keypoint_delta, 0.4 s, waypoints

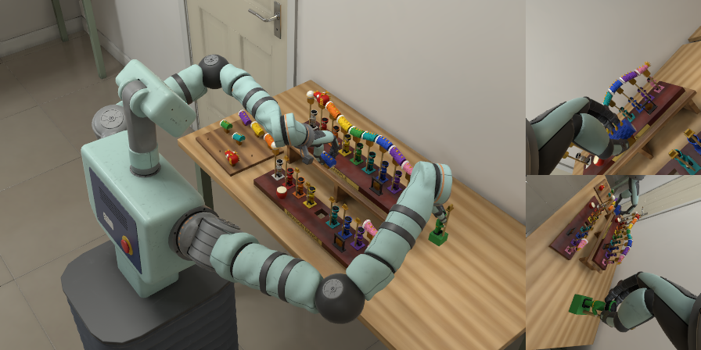R 375 1018 992, 49 87 -8, -10 15 98, 12, tips 13 28 103, 20 51 104, 5 53 105. L 153 1110 1302, 19 97 14, -78 23 -58, 19, tips 13 -22 104, 20 -54 105, 5 -54 105. Base. Camera 1381, -1 67 74, 100 2 0

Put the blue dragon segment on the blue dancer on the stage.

R502501499498502511500498489t500507497i500499500m500494497 L544561446506497504483505487t501490498i499506498m500504499 B500500500
